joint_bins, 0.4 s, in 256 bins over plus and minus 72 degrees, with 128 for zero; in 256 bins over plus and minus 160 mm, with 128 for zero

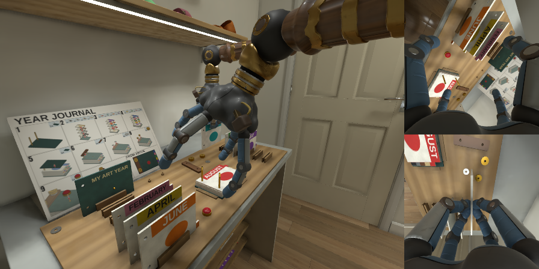R joints 9 27 -30 59 13 -83 61, 708 -154 964, 0 -1 -100, 71 -70 0, 6, tips 0 -13 178, 11 1 179, 1 12 178, -11 -1 178. L joints -37 -20 12 108 -20 -70 -67, 496 196 988, 45 20 -87, 6 96 26, 177, tips 0 99 179, 99 0 179, 0 -98 179, -98 0 179. Torso joints 742. Base. Camera 249 504 1168, 59 -75 -30, -79 -61 -1

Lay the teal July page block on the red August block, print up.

117 127 127 134 131 114 137 0 128 128 128 129 127 128 128 128 128 128 128 128 121 122 113 118 81 149 155 232 128 128 128 128 128 128 128 128 128 128 128 128 128 128 128 128
